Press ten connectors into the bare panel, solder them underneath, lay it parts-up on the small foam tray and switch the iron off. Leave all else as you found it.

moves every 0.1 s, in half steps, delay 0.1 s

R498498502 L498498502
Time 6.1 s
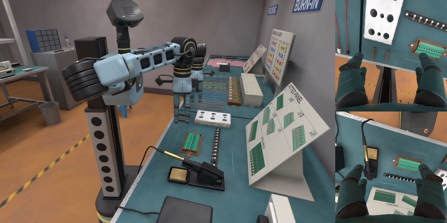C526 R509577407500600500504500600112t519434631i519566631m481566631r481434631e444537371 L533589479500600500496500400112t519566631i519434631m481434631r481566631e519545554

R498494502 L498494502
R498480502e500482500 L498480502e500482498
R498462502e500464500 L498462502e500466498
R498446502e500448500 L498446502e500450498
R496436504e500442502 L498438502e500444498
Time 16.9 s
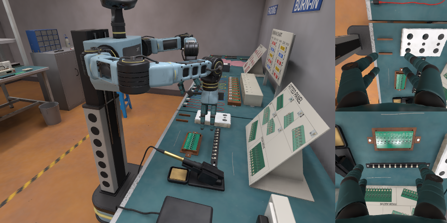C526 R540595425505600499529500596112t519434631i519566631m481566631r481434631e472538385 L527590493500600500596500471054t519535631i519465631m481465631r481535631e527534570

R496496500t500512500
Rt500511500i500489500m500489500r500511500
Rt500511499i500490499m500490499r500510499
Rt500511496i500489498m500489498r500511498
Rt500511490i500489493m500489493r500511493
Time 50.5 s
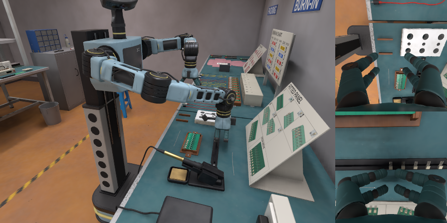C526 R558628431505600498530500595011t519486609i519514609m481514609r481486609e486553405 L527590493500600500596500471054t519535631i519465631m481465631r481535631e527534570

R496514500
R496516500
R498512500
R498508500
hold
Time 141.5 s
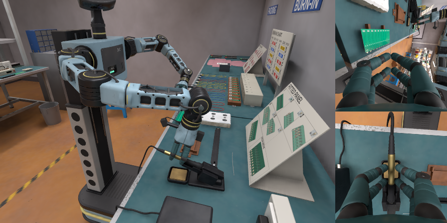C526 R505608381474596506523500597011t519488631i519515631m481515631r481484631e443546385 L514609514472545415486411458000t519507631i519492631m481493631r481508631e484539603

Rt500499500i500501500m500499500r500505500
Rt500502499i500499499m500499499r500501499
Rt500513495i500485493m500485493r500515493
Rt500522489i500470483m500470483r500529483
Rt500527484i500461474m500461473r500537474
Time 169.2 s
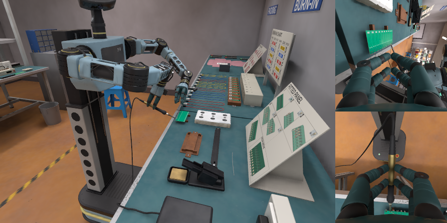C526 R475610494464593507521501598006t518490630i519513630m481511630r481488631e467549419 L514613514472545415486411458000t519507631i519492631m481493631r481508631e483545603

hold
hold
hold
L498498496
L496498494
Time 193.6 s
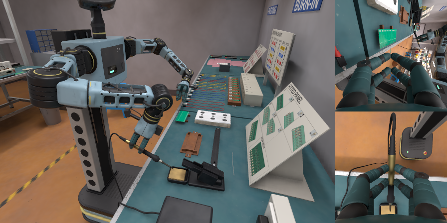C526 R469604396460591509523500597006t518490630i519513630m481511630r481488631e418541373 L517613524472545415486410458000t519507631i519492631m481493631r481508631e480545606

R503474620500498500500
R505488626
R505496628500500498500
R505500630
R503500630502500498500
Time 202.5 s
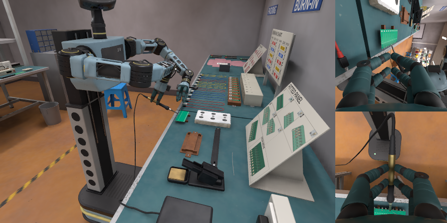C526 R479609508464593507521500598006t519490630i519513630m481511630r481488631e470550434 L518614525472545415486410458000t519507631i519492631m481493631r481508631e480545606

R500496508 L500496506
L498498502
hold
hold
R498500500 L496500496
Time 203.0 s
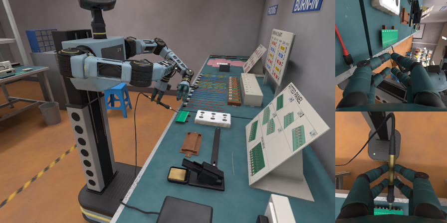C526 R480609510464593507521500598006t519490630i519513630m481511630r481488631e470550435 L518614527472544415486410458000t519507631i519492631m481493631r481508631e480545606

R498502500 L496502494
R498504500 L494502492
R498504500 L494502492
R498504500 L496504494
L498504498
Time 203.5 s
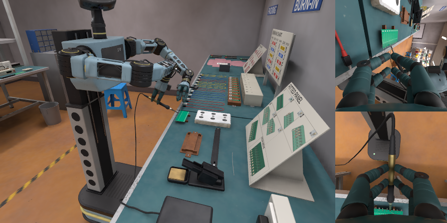C526 R480609510464593507521500598006t519490630i519513630m481511630r481488631e470550436 L518614526472544415486410458000t519507631i519492631m481493631r481508631e480545606

R498502498 L498506502
L498506504
hold
hold
hold
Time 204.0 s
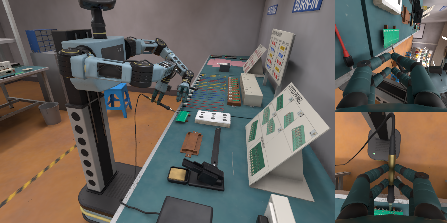C526 R480610510464593507521500598006t519490630i519513630m481511630r481488631e470550435 L518616526472544415486410458000t519507631i519492631m481493631r481508631e481546605

hold
hold
hold
hold
hold
hold
hold
hold
L498498498
hold
hold
Rt499526484i501463473m501464475r501534478
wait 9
L496498498
L496498496
L496498496
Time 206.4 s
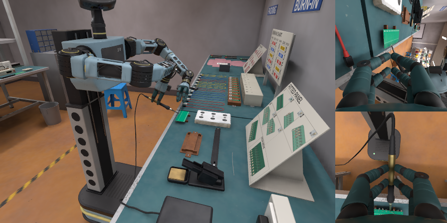C526 R480610510464593507521500598006t518490630i519513630m481511630r481488631e470550435 L518616526472544415486410458000t519507631i519492631m481493631r481508631e481546605

L496498496
L496498496
hold
hold
hold
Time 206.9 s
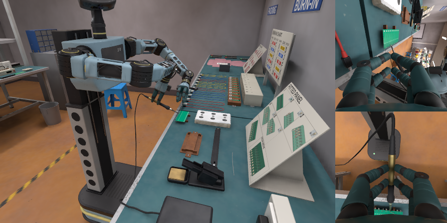C526 R480610510464593507521500598006t518490630i519513630m481511630r481488631e470550435 L518616525472544415486410458000t519507631i519492631m481493631r481508631e481546605

hold
hold
hold
hold
hold
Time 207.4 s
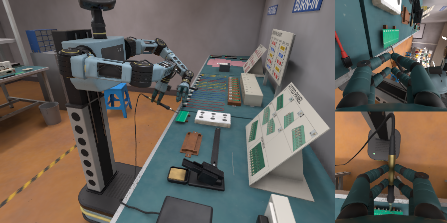C526 R480610510464593507521500598006t518490630i519513630m481511630r481488631e470550435 L518616525472544415486410458000t519507631i519492631m481493631r481508631e481546605

hold
hold
hold
hold
hold
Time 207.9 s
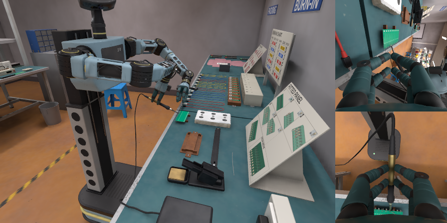C526 R480610510464593507521500598006t518490630i519513630m481511630r481488631e470550435 L518616525472544415486410458000t519507631i519492631m481493631r481508631e481546605

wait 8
L498496500
L498492500
R498496500 L498492500
R498492500 L498494502
R498492502 L500496506
R498494504 L501494512
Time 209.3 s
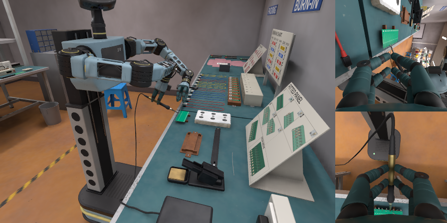C526 R480609510464593508521500598006t518490630i519513630m481511630r481489631e470550436 L518615526472545415486410458000t519507631i519492631m481493631r481508631e480545606

R502496508e501492512 L503494514
R503496514 L503494516
R503496512
R499496510 L500498506
L498498502
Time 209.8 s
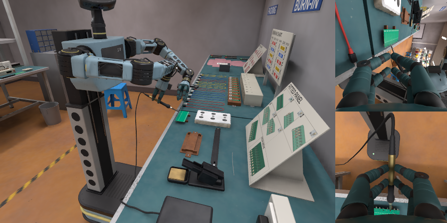C526 R481609513464593507521500598006t518490630i519513630m481511630r481489631e470549439 L519614529472544415486410458000t519507631i519492631m481493631r481508631e479545606

R498498500 L498498500
hold
hold
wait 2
R496502498 L496500496
R496504498 L494502494
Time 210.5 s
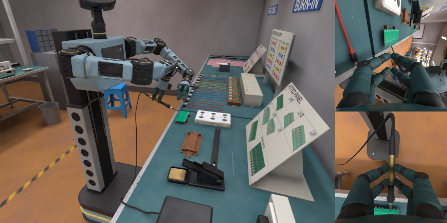C526 R481609513464593508521500598006t518490630i519513630m481511630r481489631e470549439 L519614529472544415486410458000t519507631i519492631m481493631r481508631e479545606

R496504498 L495504490
R496502498 L495504490
R498502498 L496504494
R498502498 L498504500
R498502500 L498504502
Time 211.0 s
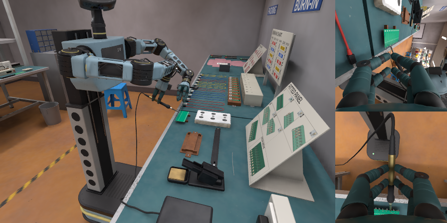C526 R481610513464593508521500598006t518490630i519513630m481511630r481489631e470549439 L518615528472544415486410458000t519507631i519492631m481493631r481508631e480546606

R496502500 L498504502
hold
L498502500
R498498498 L498500500
hold
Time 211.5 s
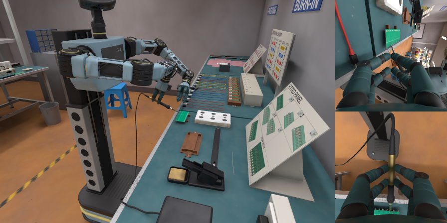C526 R481610513464593507521500598006t518490630i519513630m481511630r481489631e470550439 L518616528472544415486410458000t519507631i519492631m481493631r481508631e480546606

hold
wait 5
L496494498
L496492496
L496492496
L496492496
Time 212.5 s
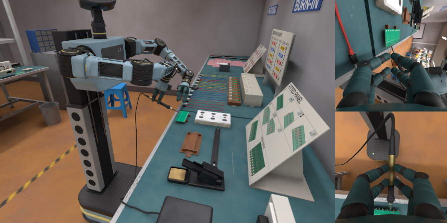C526 R481610513464593507521500598006t518490630i519513630m481511630r481489631e470550439 L518615528472545415486410458000t519507631i519492631m481493631r481508631e480546606

hold
hold
L498500498
Rt501526484i500463474 L498502500
L498506502
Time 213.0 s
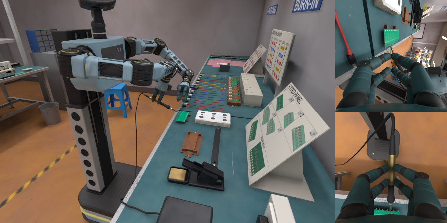C526 R481610513464593507521500598006t518490630i519513630m481511630r481489631e470550439 L518615528472544415486410458000t519507631i519492631m481493631r481508631e480546606

L498506502
hold
L498500500
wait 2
L496496498
L496492498
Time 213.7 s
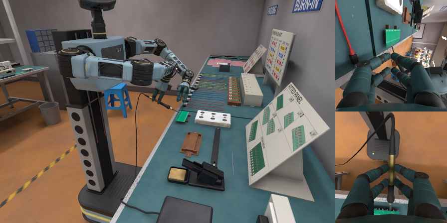C526 R481610513464593507521500598006t519490630i519513630m481511630r481488631e470550439 L518616528472544415486410458000t519507631i519492631m481493631r481508631e480546606

L496492496
hold
L496496498
hold
L498500500
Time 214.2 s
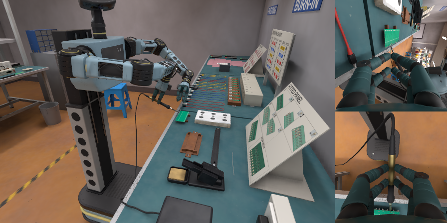C526 R481610513464593507521500598006t519490630i519513630m481511630r481488631e470550439 L518615528472545415486410458000t519507631i519492631m481493631r481508631e480546606

L498502500
L498504502
L498504502
hold
hold
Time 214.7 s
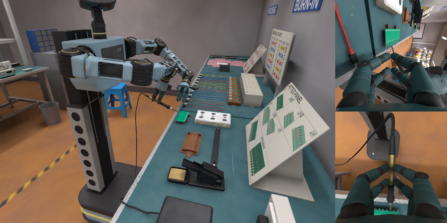C526 R481610513464593507521500598006t519490630i519513630m481511630r481488631e470550439 L518616528472544415486410458000t519507631i519492631m481493631r481508631e480546606

L498500500
hold
hold
hold
L498498496
L496498494
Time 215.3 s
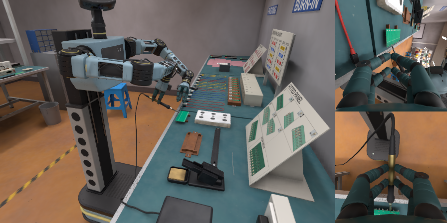C526 R481610513464593507521500598006t519490630i519513630m481511630r481488631e470550439 L518616528472544415486410458000t519507631i519492631m481493631r481508631e480546606

L496498494
L496498494
L496498496
hold
hold
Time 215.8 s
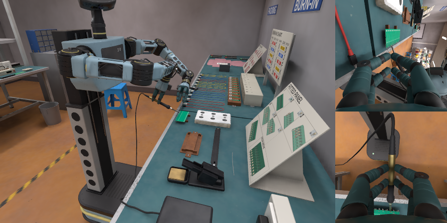C526 R481610513464593507521500598006t519490630i519513630m481511630r481488631e470550439 L518616527472544415486410458000t519507631i519492631m481493631r481508631e480546606

hold
hold
hold
hold
hold
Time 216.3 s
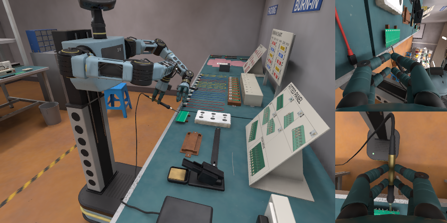C526 R481610513464593507521500598006t519490630i519513630m481511630r481488631e470550439 L518616527472544415486410458000t519507631i519492631m481493631r481508631e480546606

hold
hold
hold
hold
hold
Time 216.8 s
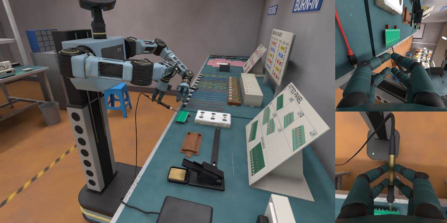C526 R481610513464593507521500598006t519490630i519513630m481511630r481488631e470550439 L518616527472544415486410458000t519507631i519492631m481493631r481508631e480546606

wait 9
L498494500
L498492500
R498496498 L498492502
R498492500 L498494502
R498492502 L500496506
R498494504 L501494510
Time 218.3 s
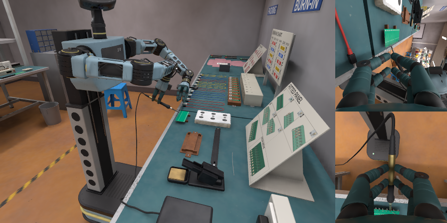C526 R481609513464593508521500598006t519490630i519513630m481511630r481488631e470549439 L518615528472544415486410458000t519507631i519492631m481493631r481508631e479546606

R499496510 L503494514
R501496514 L503494516
R501496512 L503496512
R502496508
L500498502
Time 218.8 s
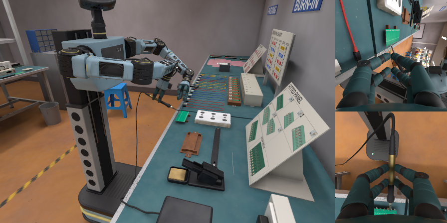C526 R482609515464593507521500598006t519490630i519513630m481511630r481488631e470549441 L519614531472544415486410458000t519507631i519492631m481493631r481508631e479546607

hold
hold
hold
R498502500 L496500496
R498504500 L494504494
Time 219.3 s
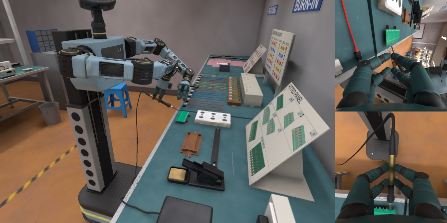C526 R482609516464593508521500598006t519490630i519513630m481511630r481488631e470549442 L519614531472544415486410458000t519507631i519492631m481493631r481508631e479546607

R498504500 L494504492e508496494
R498502500 L494504494
R498502500 L496504496
R498502498 L496504498
R498502498 L498506500
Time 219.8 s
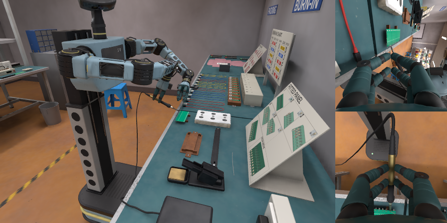C526 R482610516464593507521500598006t519490630i519513630m481511630r481488631e470550442 L519616530472544415486410458000t519507631i519492631m481493631r481508631e480545606

R498502498 L498504502
L498502502
hold
hold
hold
hold
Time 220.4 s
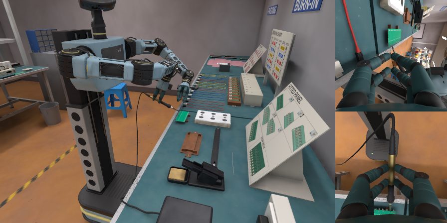C526 R482610516464593507521500598006t519490630i519513630m481511630r481488631e470550442 L519617530472544415486410458000t519507631i519492631m481493631r481508631e480546606

L498496496
L498492496
L498492494
L498492496
hold
hold
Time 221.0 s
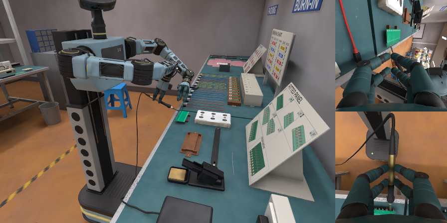C526 R482610516464593507521500598006t519490630i519513630m481511630r481488631e470550442 L519615530472544415486410458000t519507631i519492631m481493631r481508631e480545606

L498500500
L498504500
L498506502
L498506502
hold
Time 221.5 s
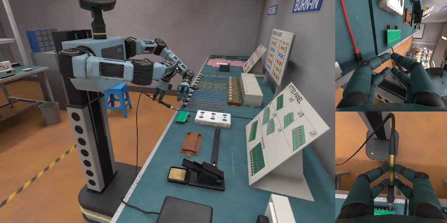C526 R482610516464593507521500598006t519490630i519513630m481511630r481488631e470550442 L519616530472544415486410458000t519507631i519492631m481493631r481508631e480546606

hold
hold
hold
hold
hold
Rt499526484i501463475m501464475r501534478
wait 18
L496498498
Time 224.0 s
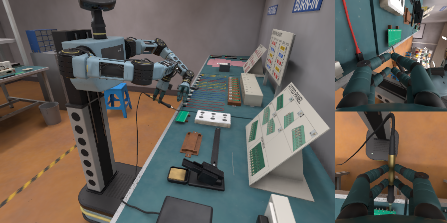C526 R482610516464593507521500598006t518490630i519513630m481511630r481489631e470550442 L519617530472544415486410458000t519507631i519492631m481493631r481508631e480546606

L496498496
hold
L496498496
L496498496
hold
hold
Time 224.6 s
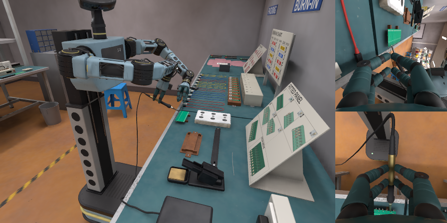C526 R482610516464593507521500598006t518490630i519513630m481511630r481489631e470550442 L519617530472544415486410458000t519507631i519492631m481493631r481508631e480546606

hold
hold
hold
hold
hold
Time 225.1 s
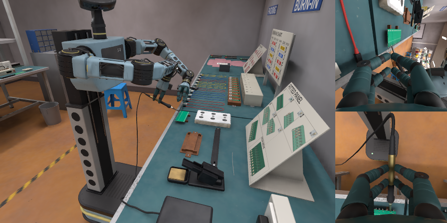C526 R482610516464593507521500598006t518490630i519513630m481511630r481489631e470550442 L519617530472544415486410458000t519507631i519492631m481493631r481508631e480546606

hold
hold
hold
hold
hold
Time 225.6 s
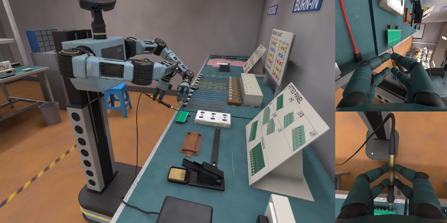C526 R482610516464593507521500598006t518490630i519513630m481511630r481489631e470550442 L519617530472544415486410458000t519507631i519492631m481493631r481508631e480546606

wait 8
L498494500
L498492500
R498494500 L498492502
R498492500 L500494504
R498492500 L502494508
R498494504 L501494512
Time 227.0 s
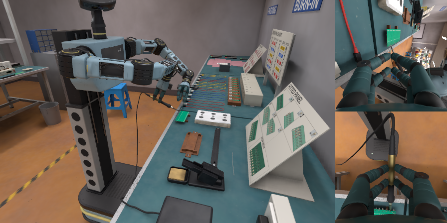C526 R482609516464593508521500598006t518490630i519513630m481511630r481489631e470550442 L519616530472544415486410458000t519507631i519492631m481493631r481508631e480545606

R500496508 L501496514
R501496514 L501496514
R501496512 L501496510
R501496510 L500496506
hold
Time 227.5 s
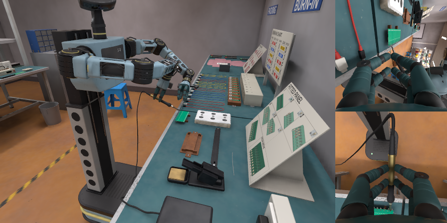C526 R482609518464593507521500598006t518490630i519513630m481511630r481489631e470550445 L520615533472544415486410458000t519507631i519492631m481493631r481508631e479545607

L498498500
hold
hold
R498500500 L498500496
R498502500 L496502494
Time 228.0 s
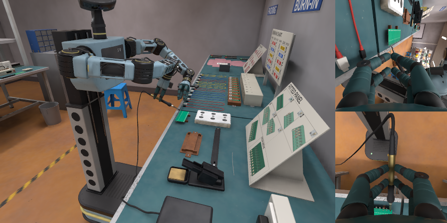C526 R483609519464593507521500598006t518490630i519513630m481511630r481489631e470550446 L520615533472544415486410458000t519507631i519492631m481493631r481508631e479545607

R498504500 L496504492
R496504498 L496504492
R496504498 L496504494
L498504498
L498504500
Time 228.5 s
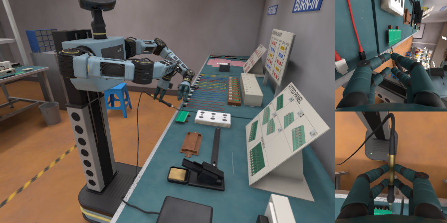C526 R483610519464593508521500598006t518490630i519513630m481511630r481489631e470550446 L520616532472544415486410458000t519507631i519492631m481493631r481508631e480546606

R498500500 L498504502
hold
R498500498 L498500500
hold
hold
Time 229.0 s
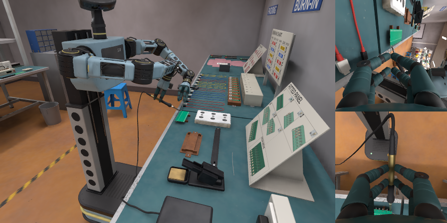C526 R483610519464593507521500598006t518490630i519513630m481512630r481489631e470550446 L520617533472544415486410458000t519507631i519492631m481493631r481508631e480546606

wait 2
Rt501526484m499464475 L496498498
L496498496
L496498494
hold
L496500496
hold
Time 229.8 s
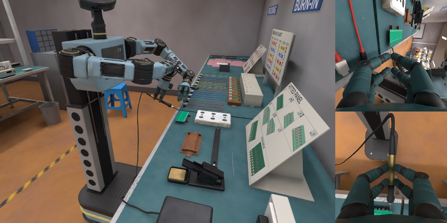C526 R483610519464593507521500598006t519490630i519513630m481511630r481489631e470550446 L520617532472544415486410458000t519507631i519492631m481493631r481508631e480546606

L496498498
hold
hold
L498498498
hold
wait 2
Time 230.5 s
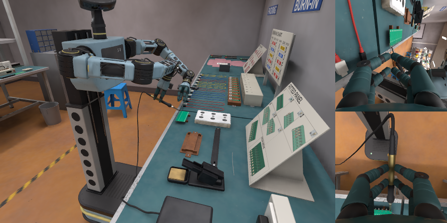C526 R483610519464593507521500598006t519490630i519513630m481511630r481488631e470550446 L520617532472544415486410458000t519507631i519492631m481493631r481508631e480546606

hold
hold
hold
hold
hold
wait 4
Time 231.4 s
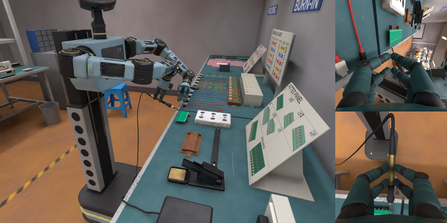C526 R483610519464593507521500598006t519490630i519513630m481511630r481488631e470550446 L520617532472544415486410458000t519507631i519492631m481493631r481508631e480546606

hold
hold
hold
hold
L498494500
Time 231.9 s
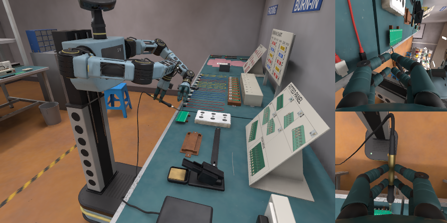C526 R483610519464593507521500598006t519490630i519513630m481511630r481488631e470550446 L520617532472544415486410458000t519507631i519492631m481493631r481508631e480546606

L498492500
R496496500 L498492500
R496492500
L498496500
R498494498 L498496502
